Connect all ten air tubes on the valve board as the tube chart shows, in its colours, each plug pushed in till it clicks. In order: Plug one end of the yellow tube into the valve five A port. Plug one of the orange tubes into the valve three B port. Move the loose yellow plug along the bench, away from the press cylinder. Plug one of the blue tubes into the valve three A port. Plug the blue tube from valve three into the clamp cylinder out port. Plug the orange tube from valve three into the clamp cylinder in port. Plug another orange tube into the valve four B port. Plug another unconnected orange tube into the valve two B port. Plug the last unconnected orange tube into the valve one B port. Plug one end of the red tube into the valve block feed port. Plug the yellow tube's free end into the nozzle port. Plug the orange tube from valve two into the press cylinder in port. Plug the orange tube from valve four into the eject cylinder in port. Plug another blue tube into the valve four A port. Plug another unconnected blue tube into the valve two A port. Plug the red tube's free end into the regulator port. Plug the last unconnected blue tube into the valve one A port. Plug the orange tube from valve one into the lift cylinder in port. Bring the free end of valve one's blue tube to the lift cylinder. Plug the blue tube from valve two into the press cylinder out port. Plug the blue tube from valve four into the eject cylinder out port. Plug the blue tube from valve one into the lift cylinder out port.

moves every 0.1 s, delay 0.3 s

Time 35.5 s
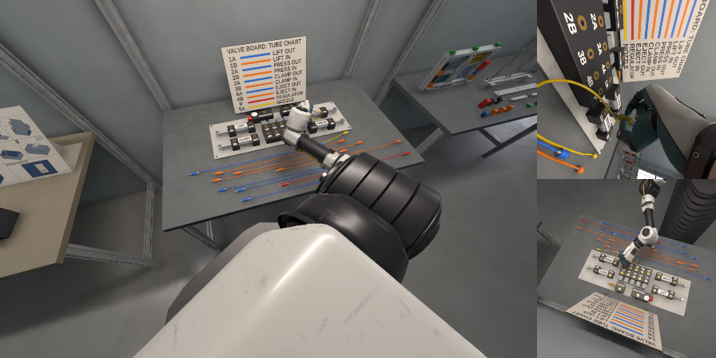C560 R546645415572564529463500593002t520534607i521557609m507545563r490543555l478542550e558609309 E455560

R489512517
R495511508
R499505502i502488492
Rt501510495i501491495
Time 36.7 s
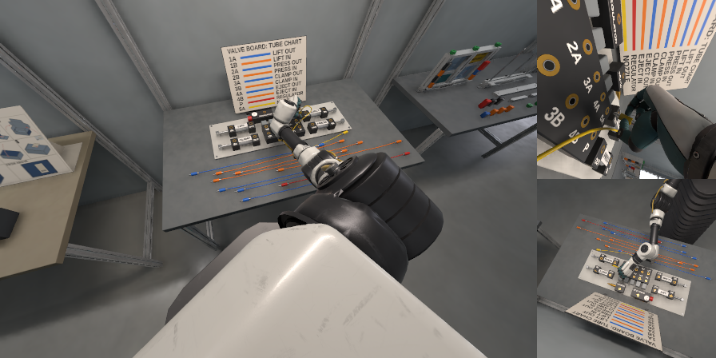C560 R539653427572564527465500593002t520534607i518558609m507545563r490544556l478542550e538610316 E455560

R496501498
R495502497
R495502497t500508496i502492495
R494503498t500509496i502491495
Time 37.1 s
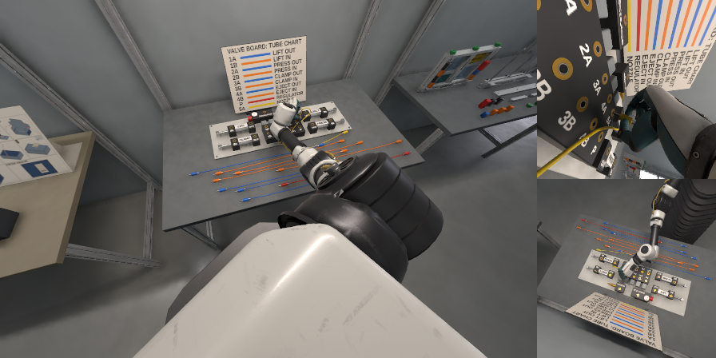C560 R538654427572564527464500593002t520534607i518558609m507545563r490544556l478542550e536610316 E455560

R494503498t500510495i502490494
R496503498t501511494i502489493
R499503498t500513493i502487492
hold
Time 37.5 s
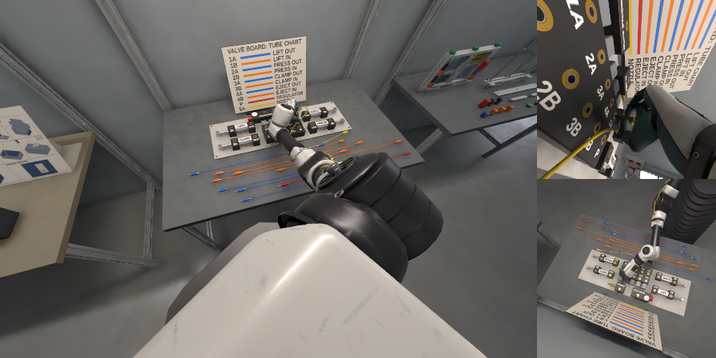C560 R536656427572564527464500593002t519534607i519558609m507545563r490544556l478542550e535611316 E455560

Ri500490494
R500498499t501507497i499494498
Rt499499503i496500503m500499512r500497511l501497509
Rt500501503i498500503
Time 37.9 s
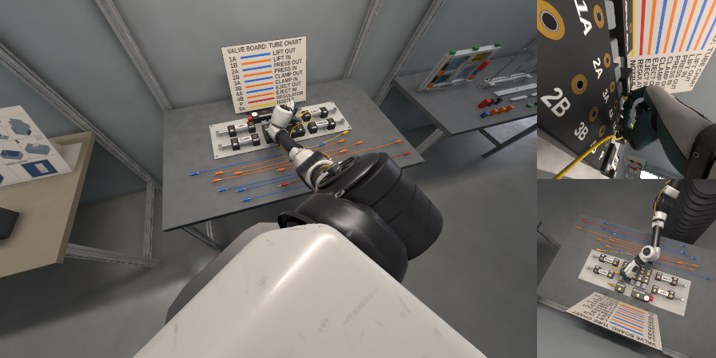C560 R535657426571564527465500594000t518541603i523550604m507545563r490544556l478542550e534611316 E455560

Rt500503501
Rt501503499i501498499m499500502r500500502l500500502
R500492499500500501500t500500498i500499498
R501484499500500503500t500495500i499506499
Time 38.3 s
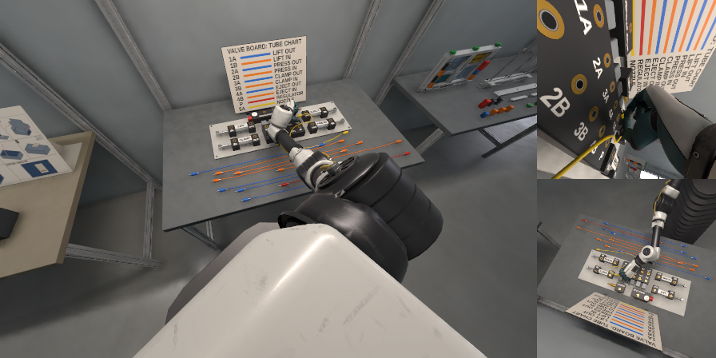C560 R535657426572564527465500593000t517540607i519552608m507544574r490541566l479539559e534611316 E455560

R503481501500499508500t500491501i498512500
R507485503499498514500t500491501i498512501
R508490505498498519500
R509494506498498521500t500497499
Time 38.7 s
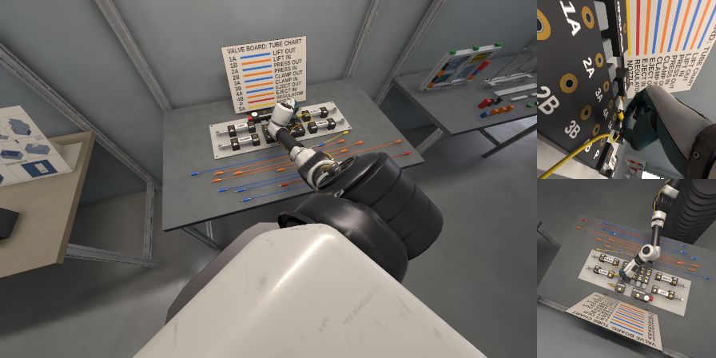C560 R536653427569567527464498593000t517536607i519557607m506543574r490541566l479539559e537610316 E455560

R508496506498498522500
R509497506499498522500
R509498505499497522500m500500501
R509499505499497522500
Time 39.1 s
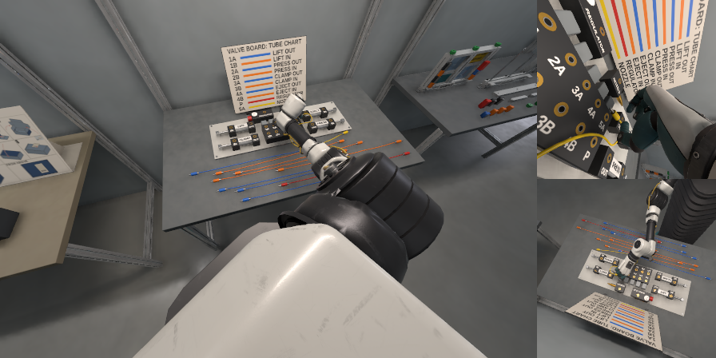C560 R538652429548584527463491592009t517530606i517565608m506543574r490541566l479539559e548606317 E455560

R509500505498497522500
R508501506498498522500
R508502505498498520500
R506503504499498518500
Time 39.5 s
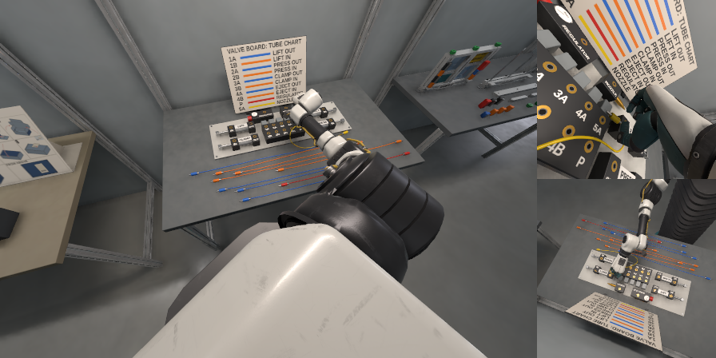C560 R540653432520594527463482591009t517530606i517565608m506543574r490541566l479539559e557601319 E455560

R504506502499499513500
R501510500500499508500
R500509498
R499504498500500501500
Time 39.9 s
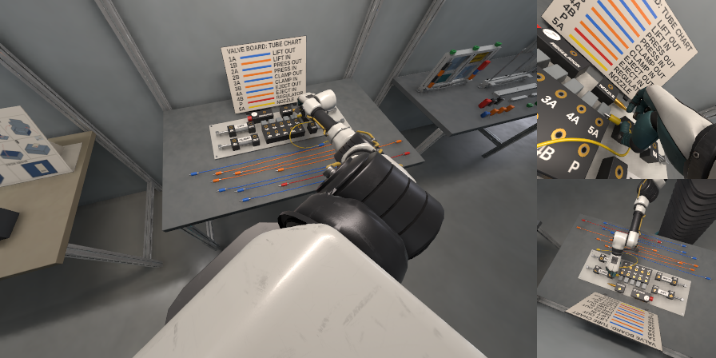C560 R542655434497597526466475591009t517530606i517565608m506543575r490541566l479539559e559596321 E455560

hold
hold
hold
hold
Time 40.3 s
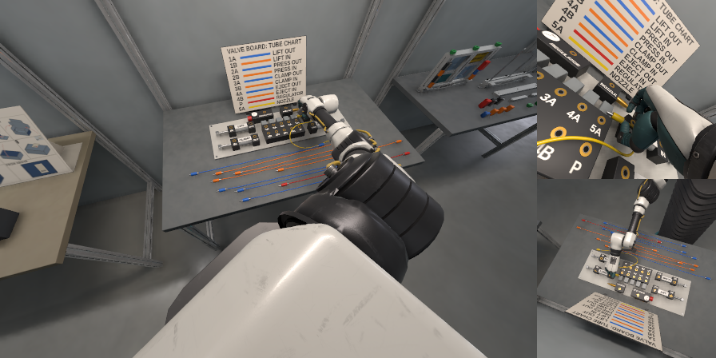C560 R542658434494597525467474591009t517530606i517565608m506543575r490541566l479539559e558596322 E455560

hold
R498497497
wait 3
R499504499500497500500
R498509501500494500500
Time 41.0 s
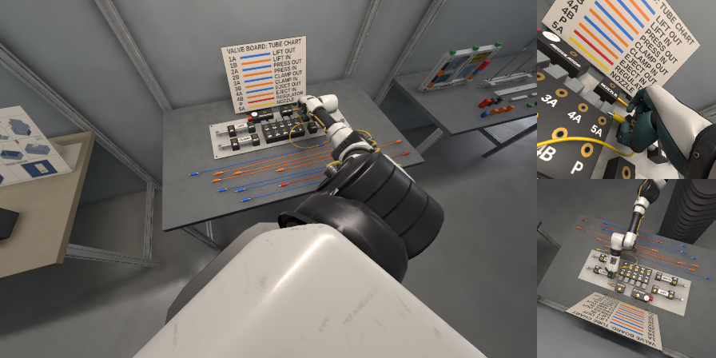C560 R542658434494597525467474591009t517530606i517565608m506543575r490541566l479539559e558597322 E455560

R497511502
R497508502500497500500
R497505499
R498501498
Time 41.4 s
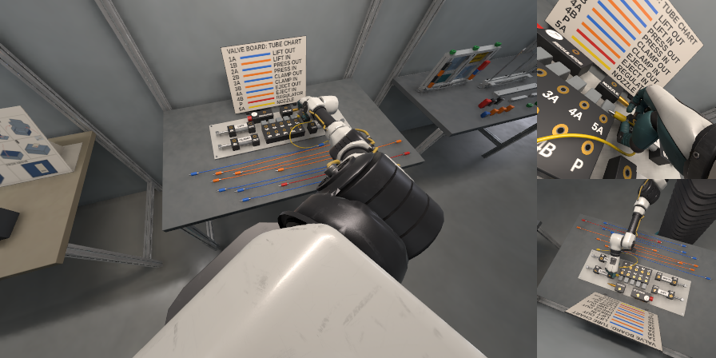C560 R542661435492597525463474589009t517530606i517565608m506543575r490541566l479539559e553595325 E455560

R499499497
hold
hold
hold
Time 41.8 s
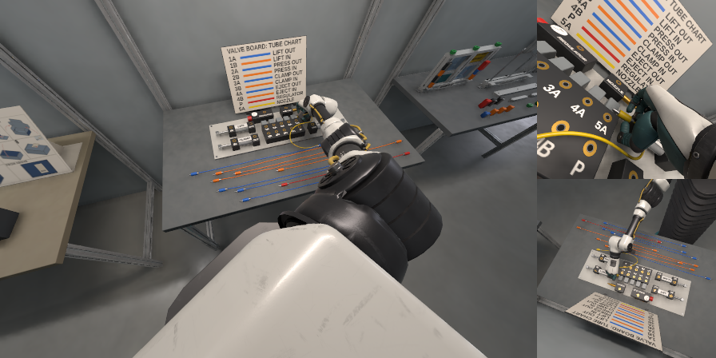C560 R541663436492597525461474589009t517530606i517565608m506543575r490541566l479539559e550594327 E455560

hold
hold
R499497496
hold
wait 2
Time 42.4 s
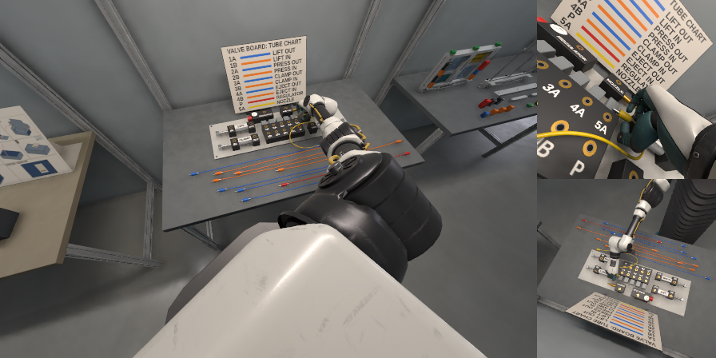C560 R541663436492597525462474589009t517530606i517565608m506543575r490541566l479539559e550594327 E455560

hold
Rt501505500i501494499
R499498498
Rt500504500
Ri501495500
Rt500499499i500498499m500500499
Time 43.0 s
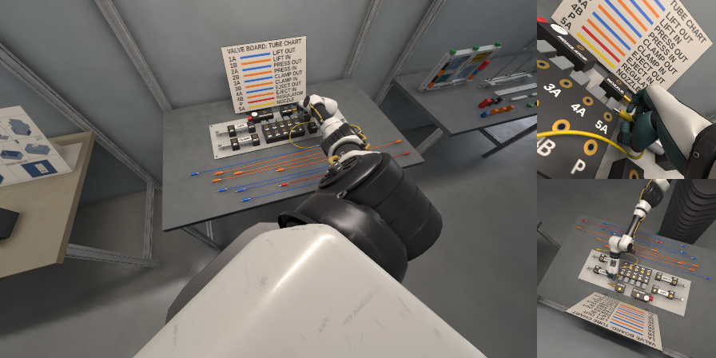C560 R542663436492597525462474589004t518533606i518561608m506543575r490541566l479539559e550594328 E455560

Rt501502498i501496498m500500497r500500497l500501498
Rt501506497i501494496l501500497
Rm500500497r500500497l501500497
Rt500507497i501493497m500500497r500500497l501501498
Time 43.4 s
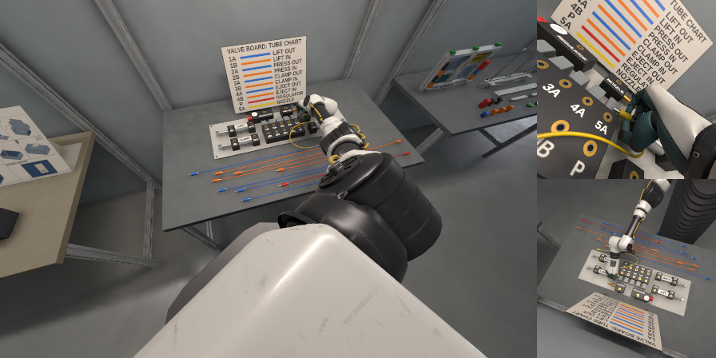C560 R541664436492597525462474589003t518533606i519559607m506543573r490541565l479539559e549594328 E455560

R499495497t501511495i502490495m500500497l500500498
R499491497t501512494i502488494m500500497r500500497l500500498
R500488497500500499500t502513494i502488494m500500497r500500497l500500498
R499486496501501497500m500500497l500501498
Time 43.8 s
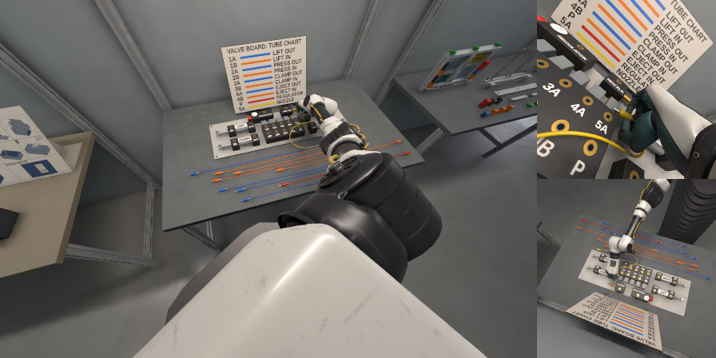C560 R541664436492597525462474589001t518534605i519558607m506543569r490541561l479540555e549594328 E455560

R499487496502501493500i501488493m500500497r500501497l500501498
R498488496502501489500i497488493m500500497l500501498
R498490496503502486500
R497491496503502484500m500501498r499501499l500501499
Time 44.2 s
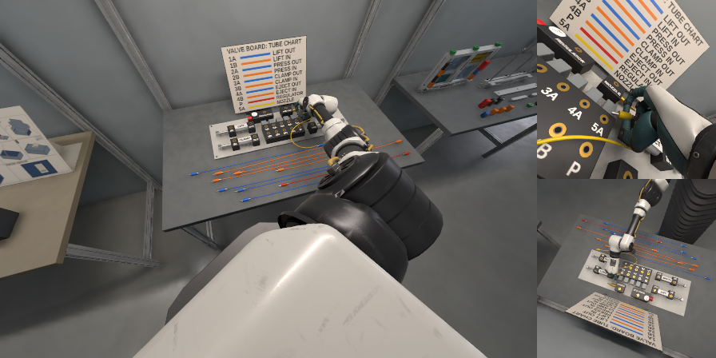C560 R542660435496597525461475589000t517535605i524557607m506543566r490541558l479540553e554596325 E455560

R498492495504502482500
R498491496504502481500
R498493495504503480500
R498493496504503480500
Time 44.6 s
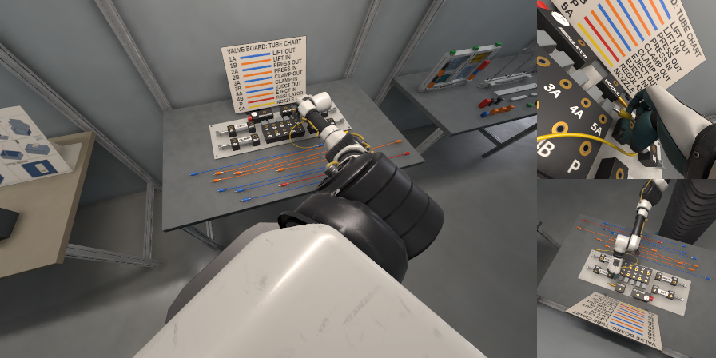C560 R542657435517594529459480589001t518535606i518557607m506544563r490542556l478541551e554600321 E455560

R498493496504503480500
R498493495504502480500
R498493495504502480500
R498494495504502480500
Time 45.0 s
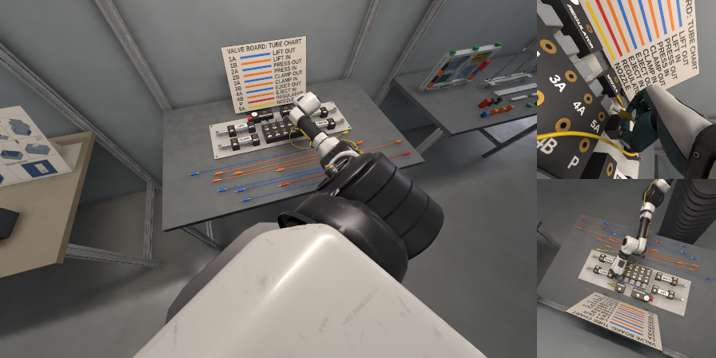C560 R542654434541585532458487590001t518535605i519557607m506544563r490542556l478542551e549604319 E455560

R499494495504503480500
R499493494504503480500
R498494493504502481500
R497494492503502482500
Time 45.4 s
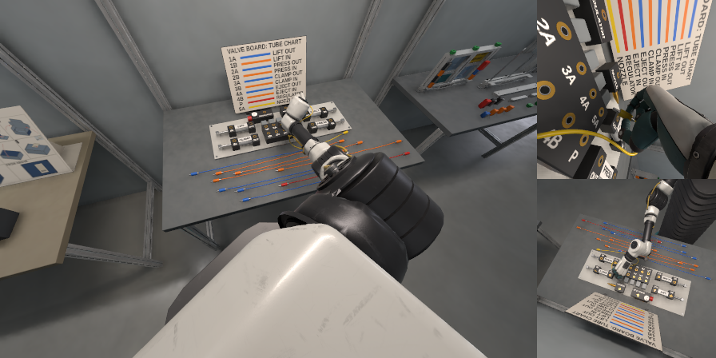C560 R543652432563569534458494590001t518535605i519557607m506544563r490542556l478542551e543607318 E455560

R497498492502502487500
R497502492501501493500
R499505493
hold
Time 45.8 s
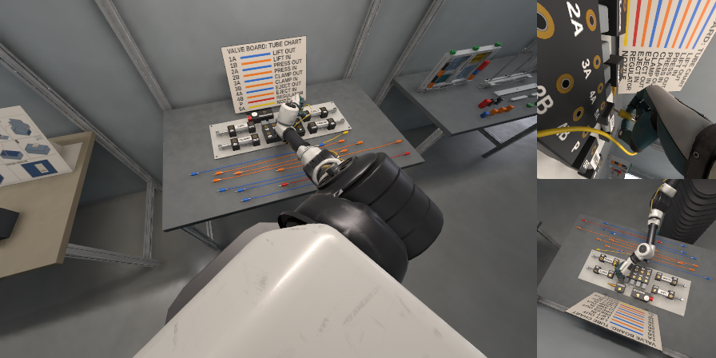C560 R543650430578552535460500592001t518535605i519557607m506544563r490542556l478542551e538610317 E455560

hold
hold
hold
hold
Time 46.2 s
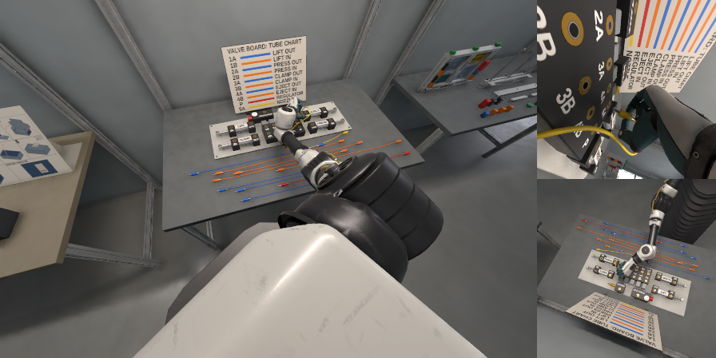C560 R542652429579550534460500592001t518535605i519557607m506544563r490542556l478542551e538611316 E455560

R500498500
hold
R500498500
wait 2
R500501500
R500503500
R499504500
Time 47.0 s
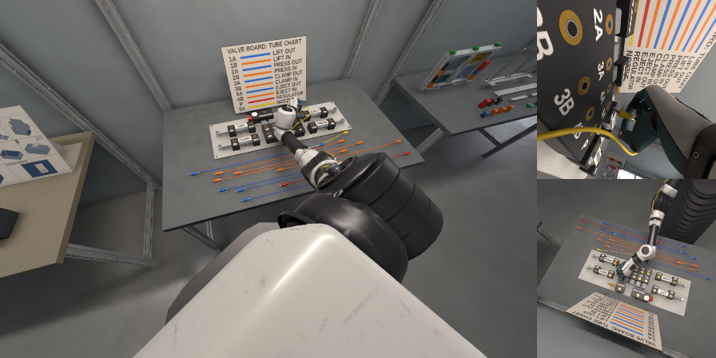C560 R542652429579550535460500592001t518535605i519557607m506544563r490542556l478542551e537610316 E455560

R498502499
R498501498
R498501497
R497501497
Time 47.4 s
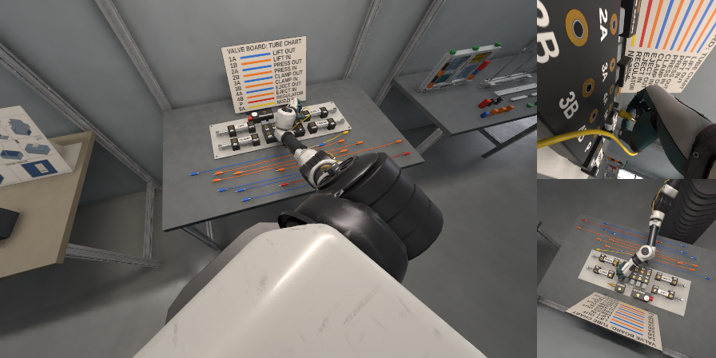C560 R542654430579550534460500592001t518535605i519557607m506544563r490542556l478542551e536610317 E455560

R496501496
R493501495500500501500
R491501494499500502500
R490500494498500505500
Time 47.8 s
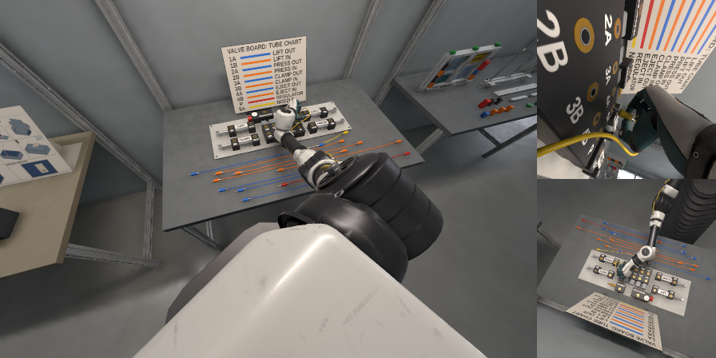C560 R541654430579550535460500592001t517535605i518557607m506544563r490542556l478542551e535610317 E455560

R490500494497500507500
R493502495496500508500
R496504497496500507500
R499503498498500505500
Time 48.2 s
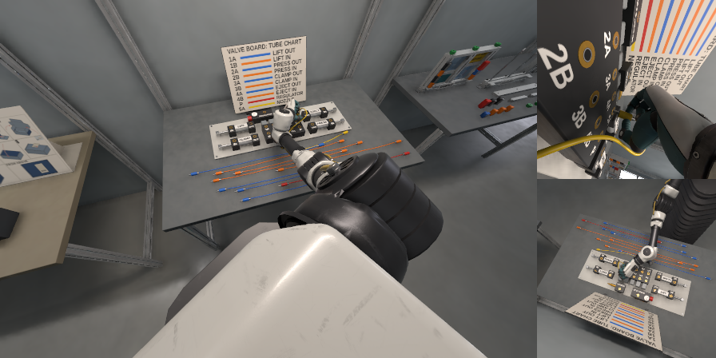C560 R539654428577554534460500592001t517535605i518557608m506544563r490542556l478542551e535611316 E455560

R499503498
hold
hold
hold
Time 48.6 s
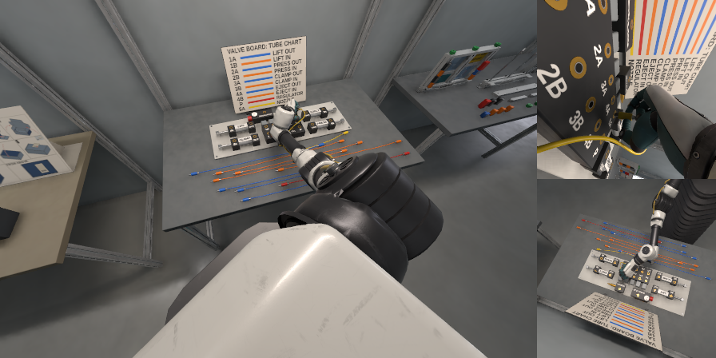C560 R537655428573561532460499592000t516535605i518557608m506544563r490542556l478542551e536611316 E455560

hold
R499501497t503518489i504482488m500501500r500501499
R500502497t503520488i504480487
R500505497
R500508497499500500500
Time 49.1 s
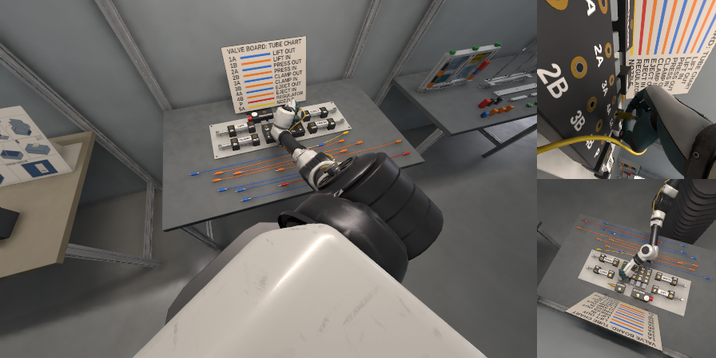C560 R537656428572561532460499592000t516536605i518557608m506544563r490542556l478542551e536611316 E455560

R499511496
R499514495
R500516495
R500517495
